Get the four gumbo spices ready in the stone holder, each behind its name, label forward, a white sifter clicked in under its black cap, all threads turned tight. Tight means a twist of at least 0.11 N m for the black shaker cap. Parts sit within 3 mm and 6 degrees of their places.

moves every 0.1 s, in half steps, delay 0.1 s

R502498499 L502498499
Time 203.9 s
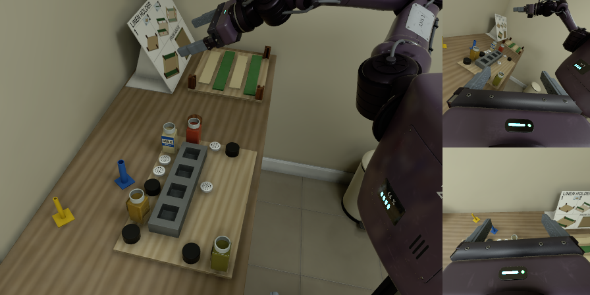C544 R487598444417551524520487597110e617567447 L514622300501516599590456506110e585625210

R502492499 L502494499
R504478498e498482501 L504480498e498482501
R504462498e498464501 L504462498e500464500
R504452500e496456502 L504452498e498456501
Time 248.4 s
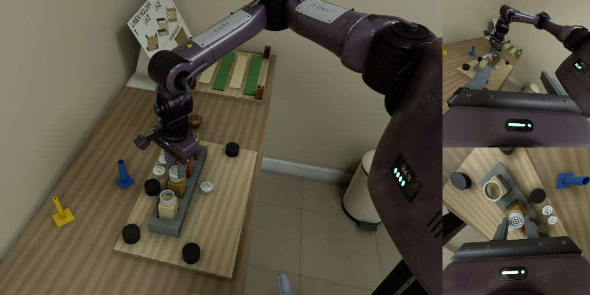C544 R483669401500600500427500568033e538573443 L514608300501516599590456506110e586611210

hold
hold
R502500499499500498500
R502486499
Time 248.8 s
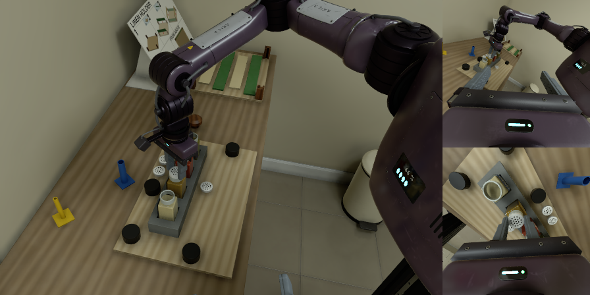C544 R483669401499600500427499568033e537574443 L514608300501516599590456506110e585611210

R502482499
hold
hold
hold
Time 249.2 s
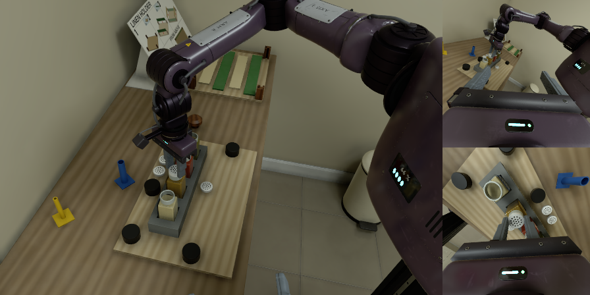C544 R483667400500600500427500568033e537573443 L513608300501516599590456506110e586611210

R502496499
hold
hold
hold
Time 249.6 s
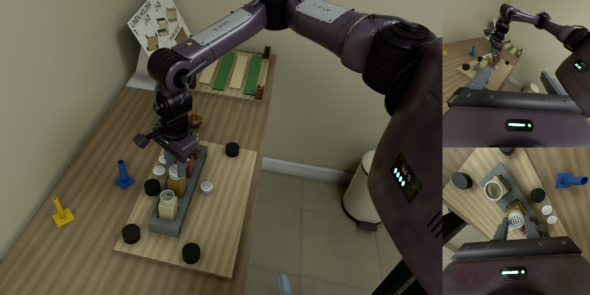C544 R483667400500600500427500568033e538573443 L514608300501516599590456506110e586611210

R504506500
R504514500
R502510499
hold
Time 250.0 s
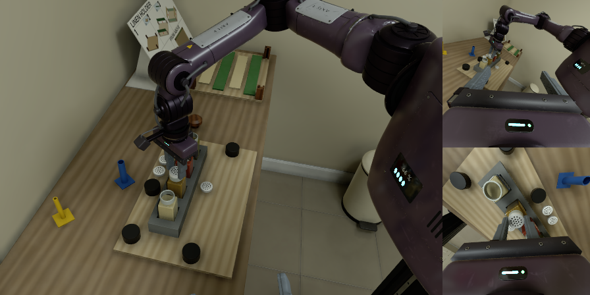C544 R483669401500600500427500568033e538574443 L514608300501516599590456506110e586611210

hold
R504498498500500500521
hold
hold
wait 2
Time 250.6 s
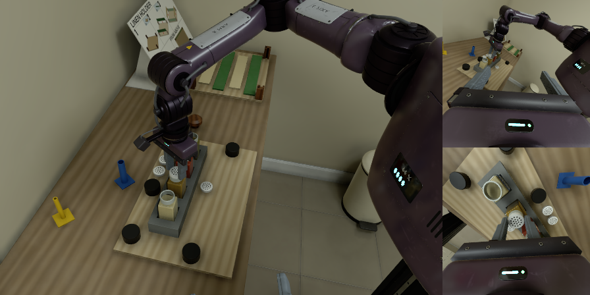C544 R483669400500600500427500568043e537574443 L514608300501516599590456506110e586611210

hold
R502494499500498500500
R503466488500488500500
R507438471500476500500
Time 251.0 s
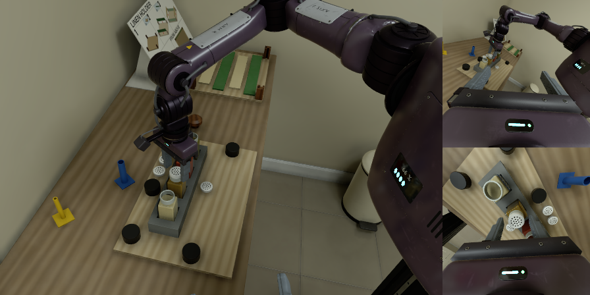C544 R483669400500600500427500568054e537574443 L514608300501516599590456506110e586611210

R516446441500462500500e476476484
R523474413500450500500e457468466 Le496500502
R526508404500446500500e449478457
R527534407500446500500e448496451
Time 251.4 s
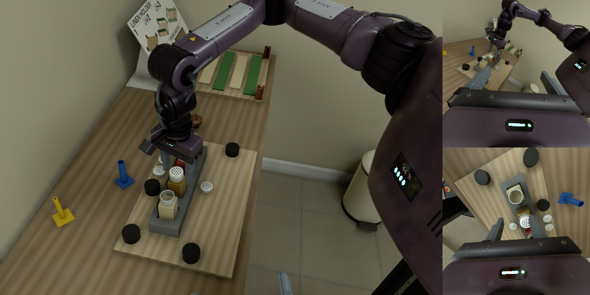C544 R486659388500600500411500545054e533568440 L514608300501516599590456506110e586611210

R530554413500448500500
R530562419500448500500
R529568426500446500500
R526574434498448501500
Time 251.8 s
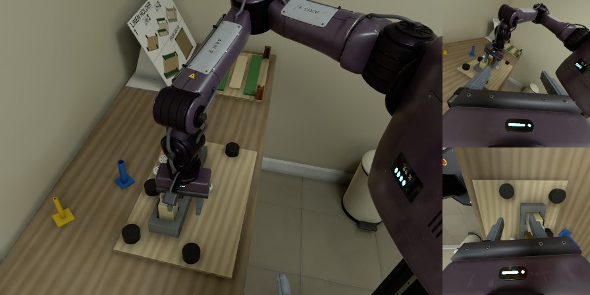C544 R491670369500600500400500506054e522570428 L514608300501516599590456506110e586611210

R519572453498462501500
R510560474500476500500
R507534491500488500500
R504512498
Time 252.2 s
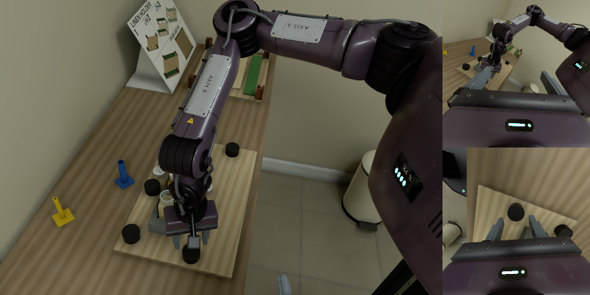C544 R495685358501600501403501476054e516578418 L514608299501516599590456506110e586610210

hold
hold
hold
hold
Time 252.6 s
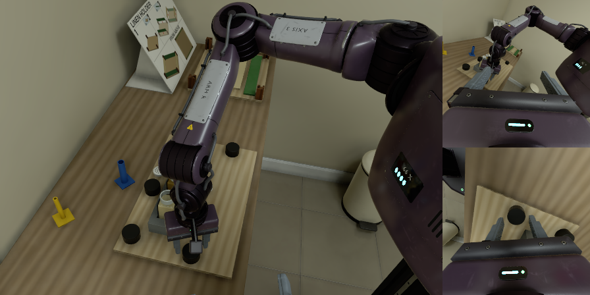C544 R496687358501600501403501475054e516579417 L514608300501516599590456506110e586610210

hold
hold
R502500504
hold
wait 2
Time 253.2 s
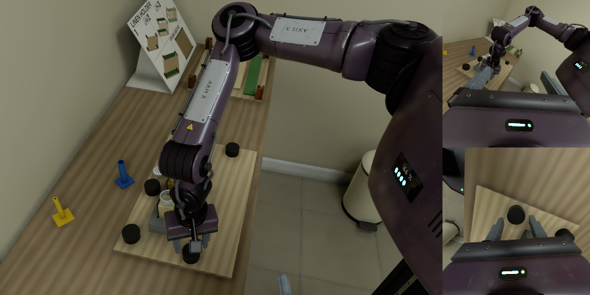C544 R495687358500600500403501475054e516579417 L514608300501516599590456506110e586610210

R501516502
R501534502
R503536501
R502526499499500503500
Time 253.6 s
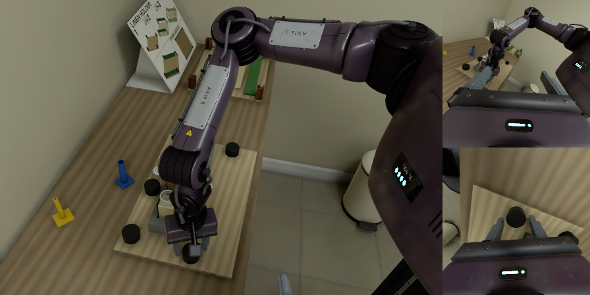C544 R495692358501600501403501475054e516581416 L514608300501516599590456506110e586611210

R503514501
R503506501
hold
hold
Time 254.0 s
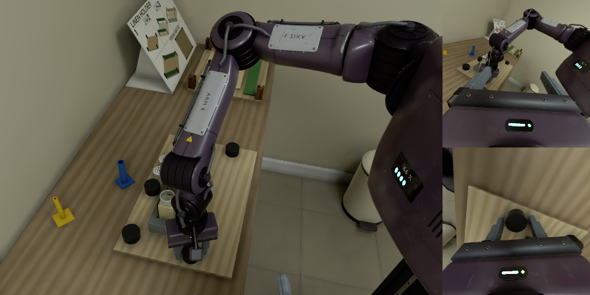C544 R495695358500600500403500475054e516583416 L514608300501516599590456506110e586610210

hold
R501498502500500500496
hold
R503498501500500500496
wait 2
R500500500500500500496
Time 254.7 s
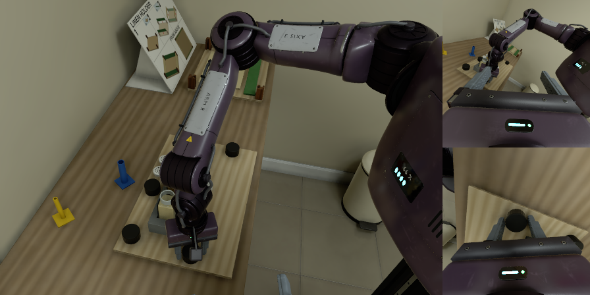C544 R496695358500600500403500475050e516583415 L514608300501516599590456506110e586610210

hold
R503498501500500500496
R503498501500500500496
R503498501500500500496
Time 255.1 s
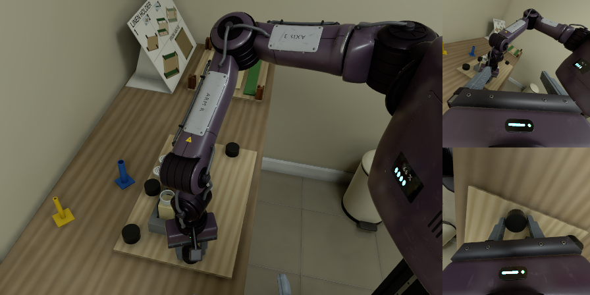C544 R495695358500600500403500475046e516583415 L514608300501516599590456506110e586610210

hold
R503500501500500500496
hold
R501500502500500500496
hold
R501500502500500500496
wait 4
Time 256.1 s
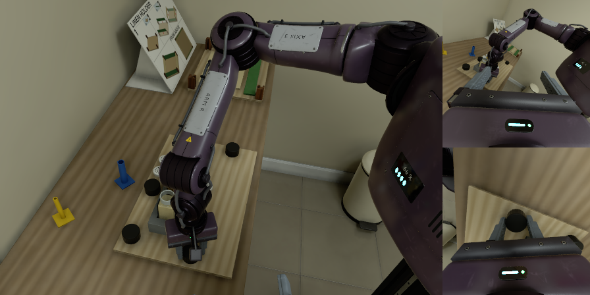C544 R495695358500600500403500475044e516583415 L514608300501516599590456506110e586610210

R503500501498500501505
hold
R502480504500500500500
R500448511
R497420523500498500500
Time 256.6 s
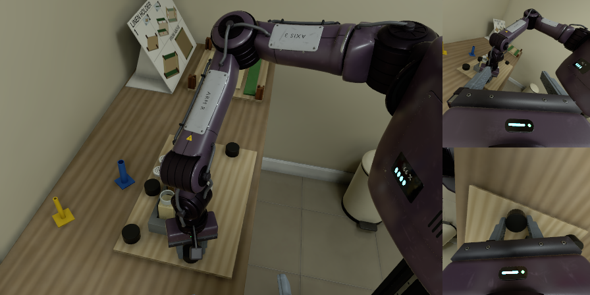C544 R496694359500600500403500475043e516582416 L514608300501516599590456506110e586611210

R496412541
R492414556500498500500
R488422568500496500500
R487434580502496499500
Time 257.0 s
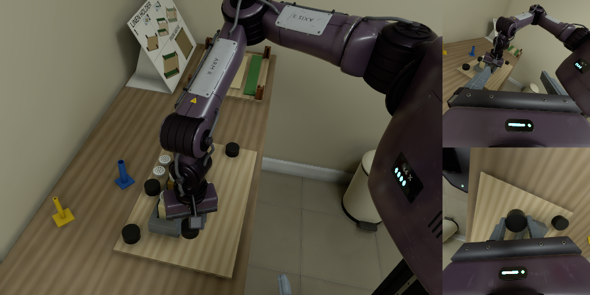C544 R494676367499600500404499473043e521572427 L514608299501516599590456506110e586610210

R485442585502496499500
R479456588499496498500
R471476593500496500500
R466490587
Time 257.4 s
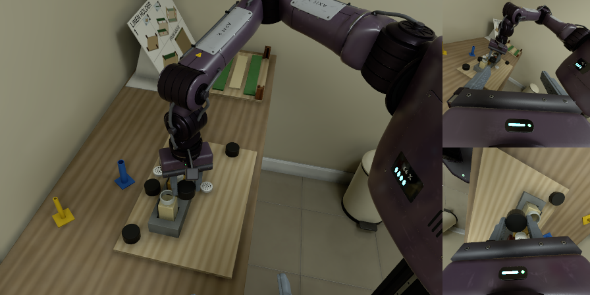C544 R490663385500600500405500470043e533567439 L514608300501516599590456506110e586610210

R469498570
R479500546
R490502522500498500500
hold
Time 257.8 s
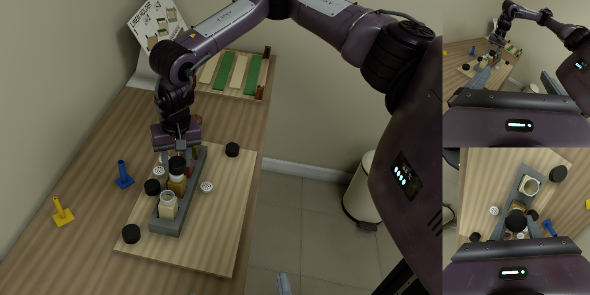C544 R483662400500600500405500469043e538567443 L514608300501516599590456506110e586610210

hold
hold
hold
hold
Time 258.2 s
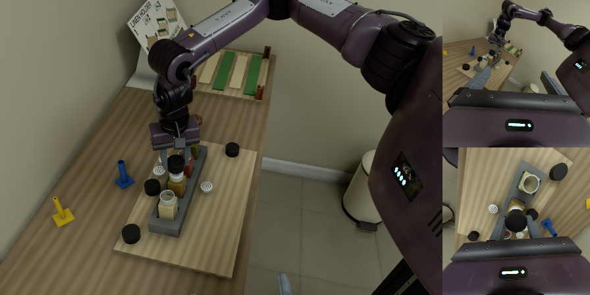C544 R483662401500600500405500468043e538567443 L514608300501516599590456506110e586610210

hold
hold
R503498497
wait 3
R503510501500494500500
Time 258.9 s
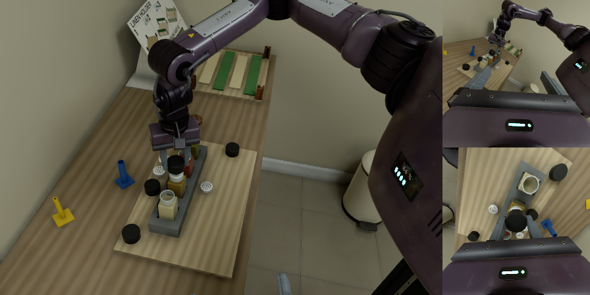C544 R483662401500600500405500468043e538567443 L514608300501516599590456506110e586610210

R503522501502488499500
R502526499500486500500
R502524499500486500500
R503520501501492502500
